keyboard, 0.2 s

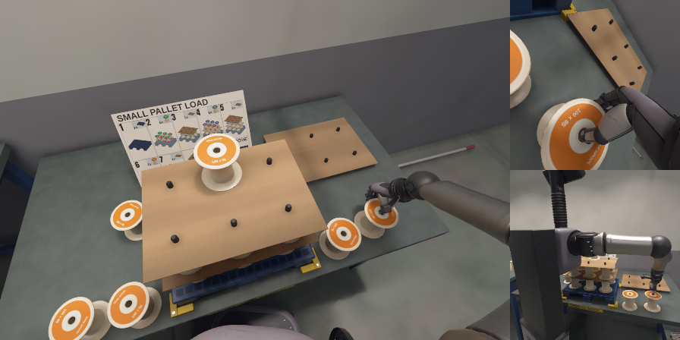R 376 671 326, 9 96 -25, -27 27 92, 32, tips 13 10 105, 18 54 106, 4 56 105, -11 56 102. Base. Camera 753, 0 82 57, 100 0 0

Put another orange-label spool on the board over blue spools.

> x4 index 0 -4 0 middle 0 -2 0 ring 0 -3 0
